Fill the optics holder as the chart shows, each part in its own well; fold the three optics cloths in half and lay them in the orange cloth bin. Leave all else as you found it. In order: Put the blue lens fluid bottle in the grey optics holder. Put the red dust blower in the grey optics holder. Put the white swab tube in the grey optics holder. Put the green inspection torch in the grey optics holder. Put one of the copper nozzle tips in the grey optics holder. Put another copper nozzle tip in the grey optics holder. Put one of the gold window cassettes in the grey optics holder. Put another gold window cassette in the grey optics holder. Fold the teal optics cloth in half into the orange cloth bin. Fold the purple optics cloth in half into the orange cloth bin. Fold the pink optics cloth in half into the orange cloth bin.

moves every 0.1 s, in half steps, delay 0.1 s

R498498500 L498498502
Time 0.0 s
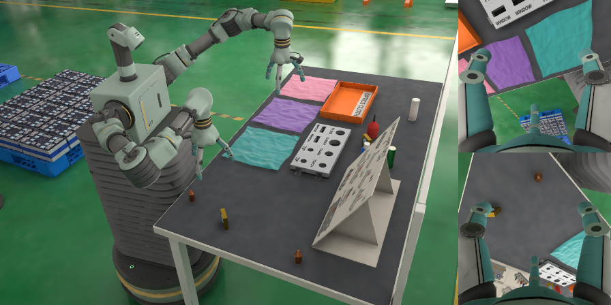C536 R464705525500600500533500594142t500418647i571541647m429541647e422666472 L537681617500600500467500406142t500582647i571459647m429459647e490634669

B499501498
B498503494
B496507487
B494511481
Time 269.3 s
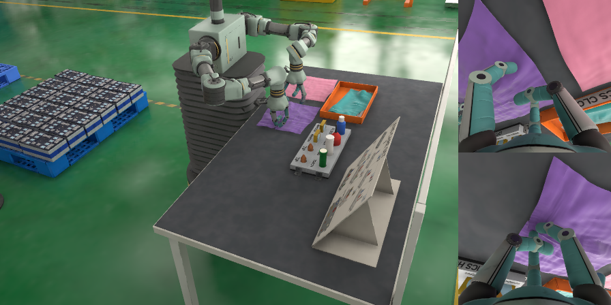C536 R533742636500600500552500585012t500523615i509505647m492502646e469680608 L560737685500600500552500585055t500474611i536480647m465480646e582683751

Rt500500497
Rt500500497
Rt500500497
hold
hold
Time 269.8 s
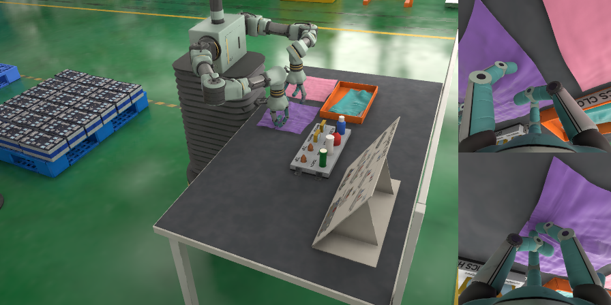C536 R533742636500600500552500585012t500523612i509505647m492502646e469680608 L560737685500600500552500585056t500474611i536480647m465480646e582683751

Rt500500501
hold
Rt500500502
Rt500500502 L498500502
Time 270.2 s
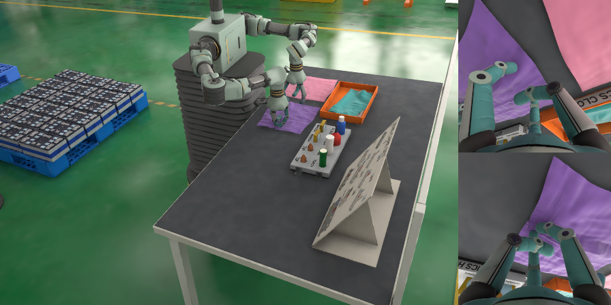C536 R533742636500600500552500585012t500523613i509505647m492502646e469680608 L560737685500600500552500585055t500474611i536480647m465480646e582683751

L498502502500498500500
Rt500500498 L498506502
L498510502500496502500
L500514502
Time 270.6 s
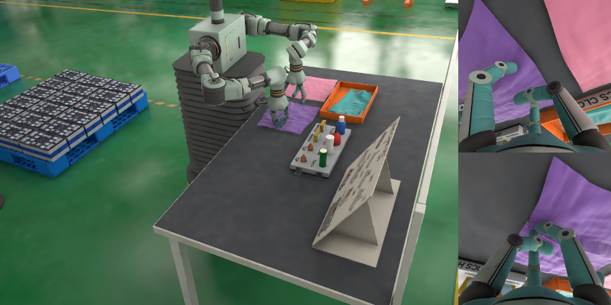C536 R533742636500600500552500585013t500523613i509505647m492502646e469680608 L560738685500600500551500586056t500474611i536480647m465480646e582684751

L500514500502496502500
L500514500502496502500
L498512500
Rt500500501 L498508502
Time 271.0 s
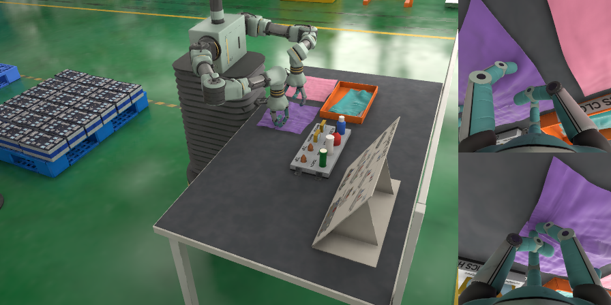C536 R533742636500600500552500585012t500523612i509505647m492502646e469680608 L560741684499600501550500587056t500474611i536480647m465480646e582685751

L498504502500498500500
Rt500500502
L500500502
Rt500500498
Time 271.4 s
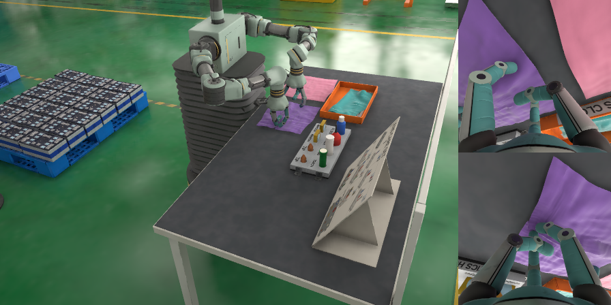C536 R533742636500600500552500585012t500523614i509505647m492502646e469680608 L560742684499600501549500587055t500474611i536480647m465480646e582686751

hold
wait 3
Rt500500501
hold
Rt500500502
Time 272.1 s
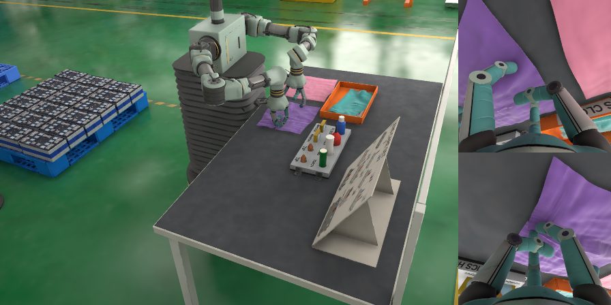C536 R533742636500600500552500585012t500523611i509505647m492502646e469680608 L560742684499600501549500587056t500474611i536480647m465480646e582686751

Rt500500502 L498500504
L498502504
Rt500500498 L498504502
L500504502
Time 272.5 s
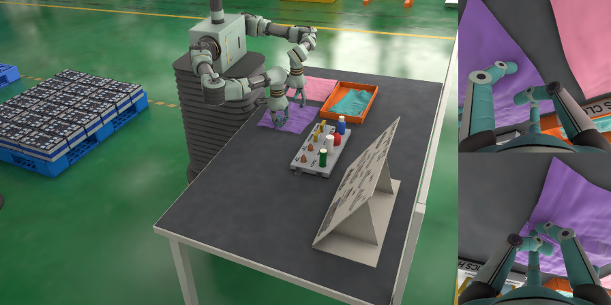C536 R533742636500600500552500585012t500523614i509505647m492502646e469680608 L560742685499600501549500587056t500474611i536480647m465480646e582687751

L500504502
hold
L498504504
Rt500500501
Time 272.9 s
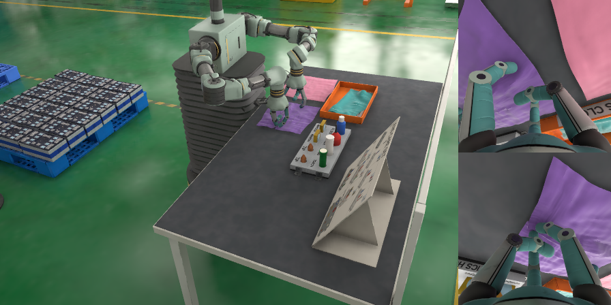C536 R533742636500600500552500585012t500523611i509505647m492502646e469680608 L560743684499600501549500587055t500474611i536480647m465480646e582687751

L498502502
Rt500500502
Rt500500502
hold
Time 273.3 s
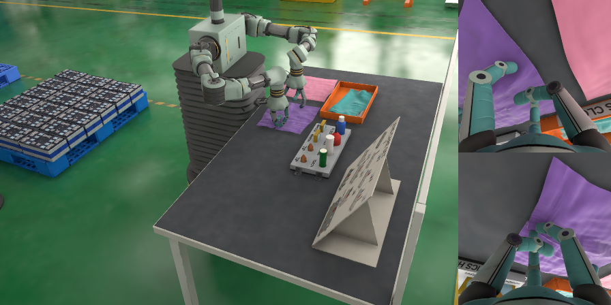C536 R533742636500600500552500585012t500523613i509505647m492502646e469680608 L560743684499600501549500587055t500474611i536480647m465480646e582687751

Rt500500498
hold
hold
hold
hold
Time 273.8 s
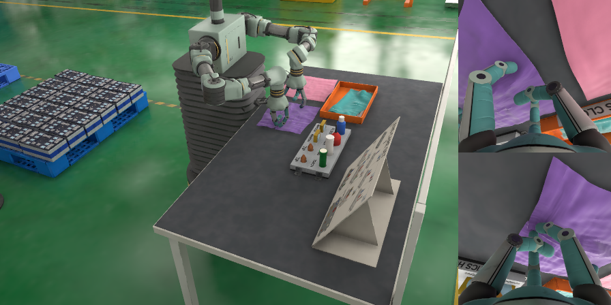C536 R533742636500600500552500585012t500524611i509505647m492502646e469680608 L560743684499600501549500587055t500474611i536480647m465480646e582687751

R502498504t500500501
R504498508
R506498512t500500502
R506496514t500500502
R506496514 Lm499499501
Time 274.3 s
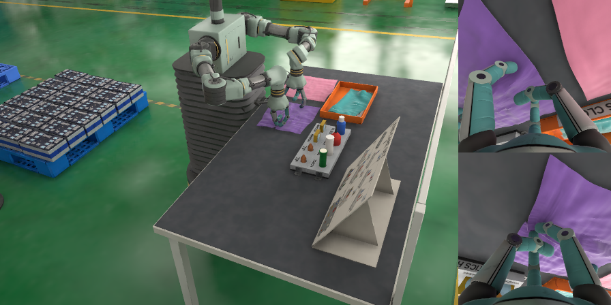C536 R534742637500600500552500585012t500523613i509504646m492502646e470680608 L560743684499600501549500587055t500474611i536480647m465480646e582687751

R506496514t500500498
R506496514
R504496512
R502496510
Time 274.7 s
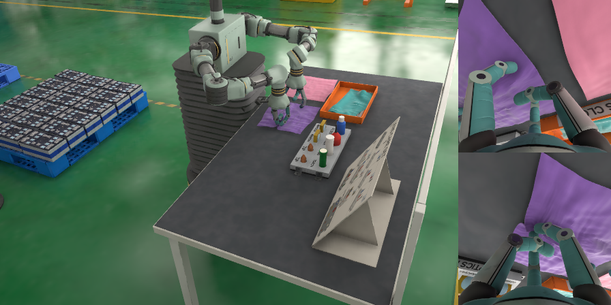C536 R535742639500600500552500585011t500524612i508503646m492503646e471680608 L560743684499600501549500587055t500474611i536480647m465480646e582687751

hold
Rt500500501
hold
Rt500500502
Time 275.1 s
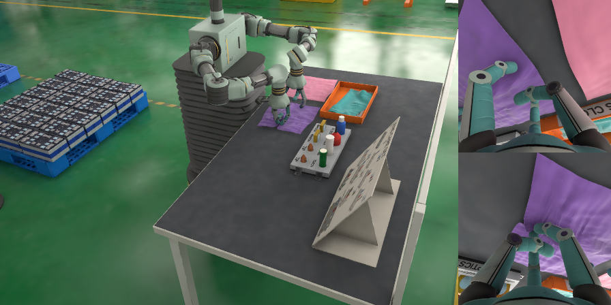C536 R535742639500600500552500585011t500524612i508503646m492503646e472680608 L560743684499600501549500587055t500474611i536480647m465480646e582687751

Rt500500502
R500498502 Li490505500m508504501
Rt500500498 Lm509505501
Li490505500m509505500
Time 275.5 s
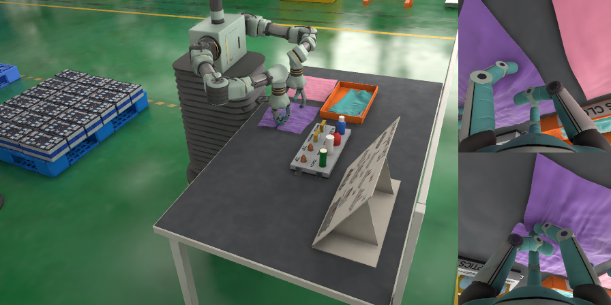C536 R535742639500600500552500585011t500524614i508503646m492503646e472680608 L560743684499600500549500587050t500474611i530483647m467481647e582687751

L498502506m509505500
Lm508504499
hold
Rt500500501
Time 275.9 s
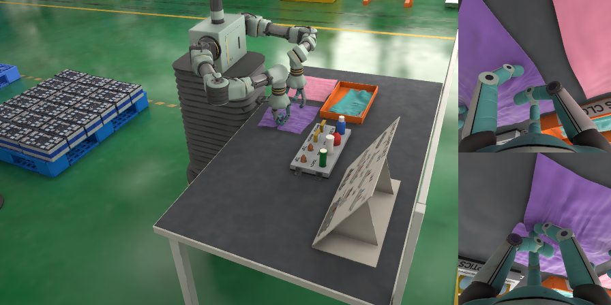C536 R535742639500600500552500585011t500524611i508503646m492503646e472680608 L560742684499600500549500587044t500474611i525486647m470482648e582687751

Li499500500
Rt500500502
Rt500500502
hold
Rt500500498
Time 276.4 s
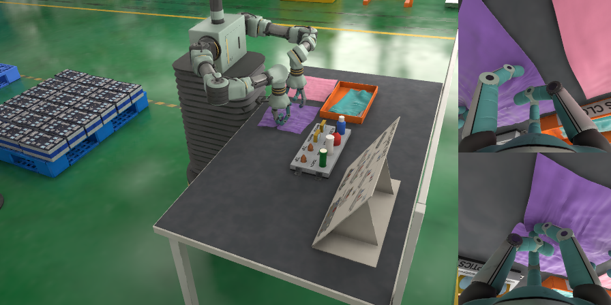C536 R535742639500600500552500585011t500523614i508503646m492503646e472680608 L560743684499600500549500587043t500474611i525486647m470483647e582687751

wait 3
Li510495500m508505499
Rt500500501 Lm506504502
Lm506504502
Rt500500502 Lm506504502
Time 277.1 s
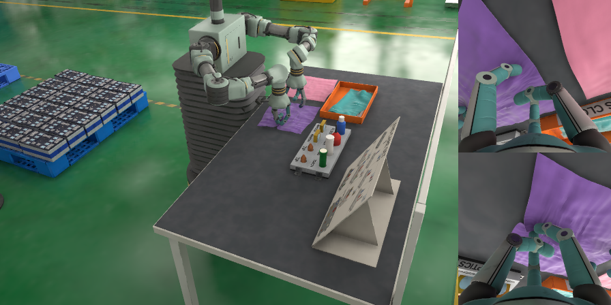C536 R535742639500600500552500585011t500524612i508503646m492503646e472680608 L560742684499600500549500587047t500474611i532482647m472484648e582687751

Rt500499502 Li501499500m508505501
Lm509505500
Rt500500498 Lm510506499
Lm511507498
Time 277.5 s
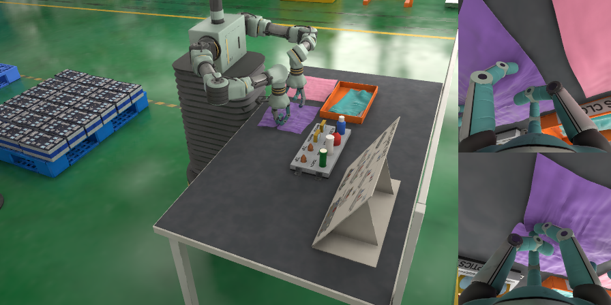C536 R535742639500600500552500585010t500523614i508503646m492503646e472680608 L560742684500600499549501587048t500474611i534480647m473484651e582686751

Lm512507498
Lm512507497
Lm512507497
Rt500500501 Lm513507497
hold
Rt500500502
Rt500500502 L498498504500500500500m513508497
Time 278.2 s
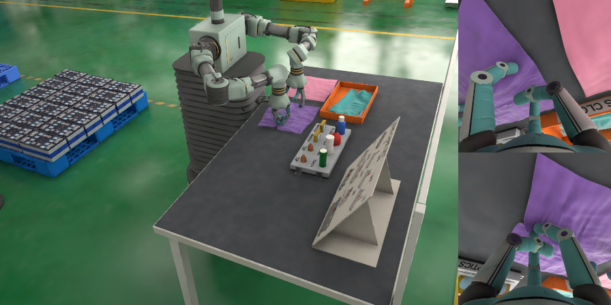C536 R535742639500600500552500585011t500524612i508503646m492503646e472680608 L560742683500600499549501587047t500474611i534480647m475485651e582686751

L496502506502500502500m513508496
Rt500500498 L494506508504500502500m513508496
L496504508m511507496
hold
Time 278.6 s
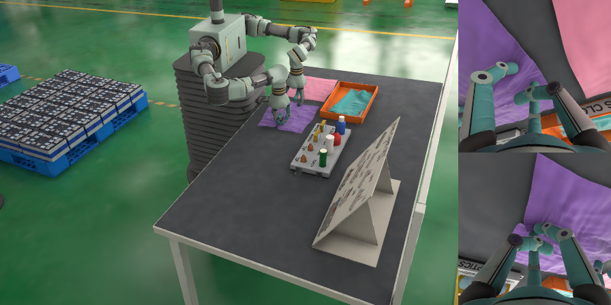C536 R535742639500600500552500585011t500524613i508503646m492503646e472680609 L560742684500600500549501587037t500474611i534480647m487492648e582687751

L496500506502500502500
L498500504
hold
Rt500500501
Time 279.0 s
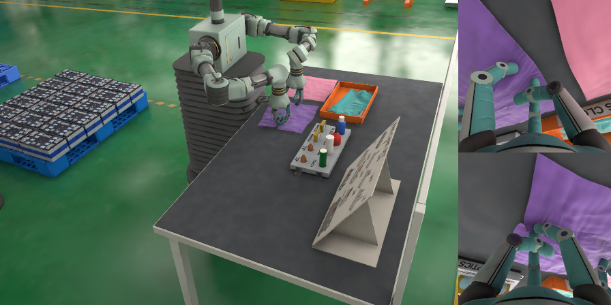C536 R535742639500600500552500585011t500523612i508503646m492503646e472680609 L560743685499600501549500587032t500474611i534480647m494497646e582687751

Rt500500502
Rt500500502
hold
Rt500500498
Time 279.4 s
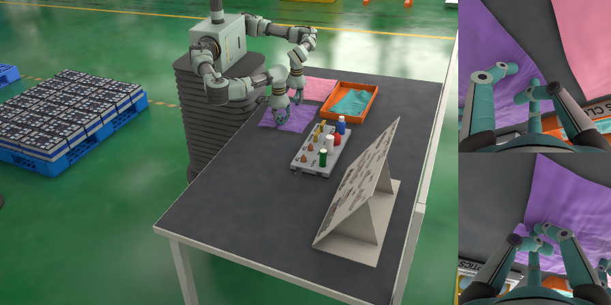C536 R535742639500600500552500585011t500523614i507503646m492503646e472680608 L560743684498600501549500587032t500474611i534480647m494497646e582687751

hold
hold
Li491505500
Li494504503
Rt500500501
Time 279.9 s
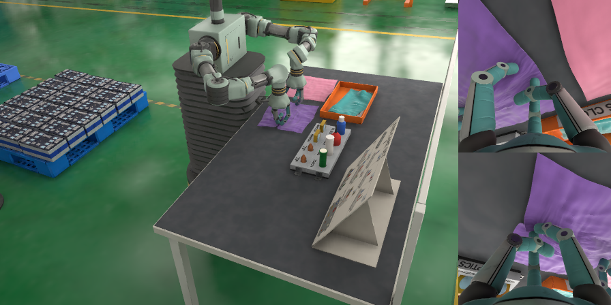C536 R535742639500600500552500585011t500523611i507503646m492503646e472680608 L559743684498600501549500587030t500474611i532481648m494497646e582687751

Li494504502
Rt500500502 Li491505500
Rt500500502 Li490506500
Li489506499
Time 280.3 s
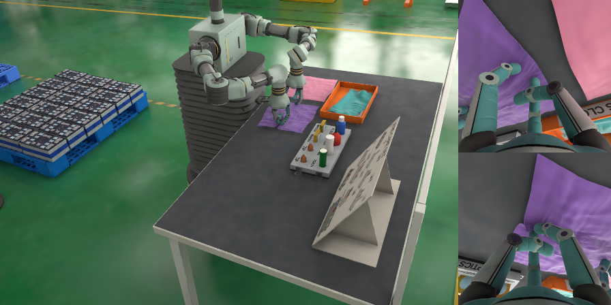C536 R535742639500600500552500585011t500523613i507503646m492503646e472680609 L559742684498600501549501587028t500474611i530483650m494497646e582687751

Rt500500498 Li489507499
Li488507498
Li487507497
Li487508497
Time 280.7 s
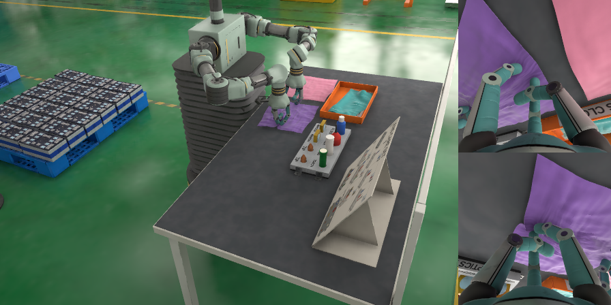C536 R535742639500600500552500585011t500524612i507503646m492503646e472680609 L559742684497600501549501587027t500474611i528484651m494497646e582687751

Li487508497
Rt500500501 Li488507497
Li488507497
Rt500500502 Li488507497
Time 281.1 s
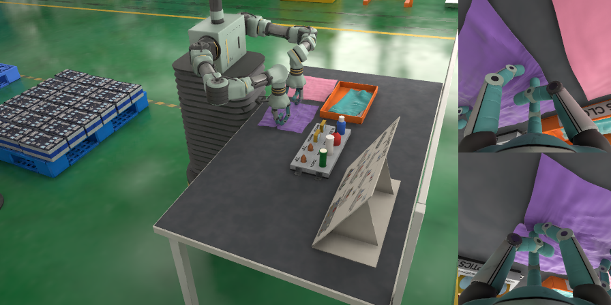C536 R535742639500600500552500585011t500524612i507503646m492503646e472680609 L559742684497600501549501587024t500474611i524486650m494497646e582687751

Rt500500502 Li488507497
Li488507496
Rt500500498 Li488507496
Li488507496
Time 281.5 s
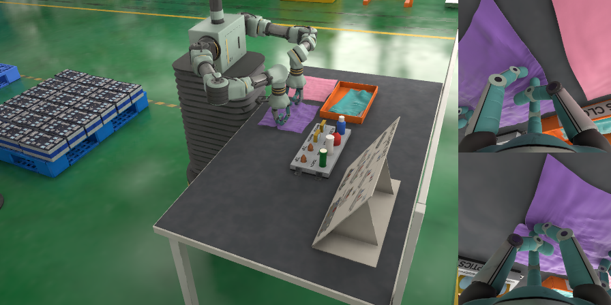C536 R535742639500600500552500585011t500524614i507503646m492503646e472680609 L559742684498600501549500587018t500474611i516491648m494497646e582687751

Li489507496
Li491506497
L500502504
Rt500500501
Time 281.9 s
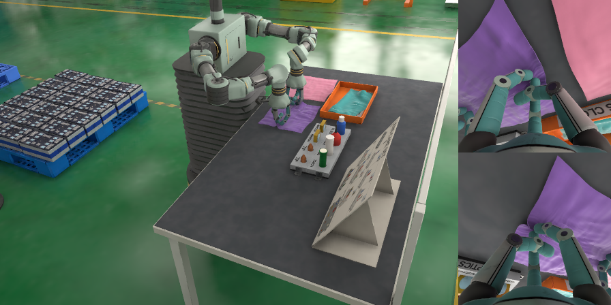C536 R535742639500600500552500585011t500524611i507503646m492503646e472680608 L559743684498600501549500587014t500474611i510494647m493498646e582687751

Lt500500499
Rt500500502
Rt500500502 Lt500501500
hold
Rt500500498 Lt500500497
